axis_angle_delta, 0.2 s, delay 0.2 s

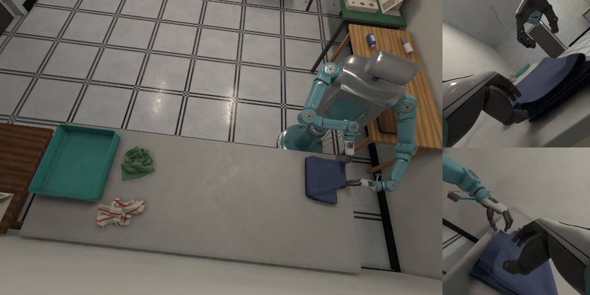R 392 129 938, 17 25 -95, 93 28 23, 46, tips 15 16 124, 21 77 125, 4 77 125. L 515 236 863, 21 -55 -81, -29 75 -59, 33, tips 15 -23 124, 21 -70 125, 4 -71 125. Base. Camera 1213 -471 2195, -37 -12 -92, -44 89 6

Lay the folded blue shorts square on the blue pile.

right position: 0.0 0.0 0.0; gripper: 4.6; thumb: 0.0 0.0 0.0; index: 0.0 0.0 0.0; middle: 0.0 0.0 0.0
left position: 1.5 0.3 1.2; rotation: -0.92 -0.39 -0.05 4.9; gripper: 4.5; thumb: 0.0 0.7 0.0; index: 0.0 -0.7 0.0; middle: 0.0 -0.5 0.0
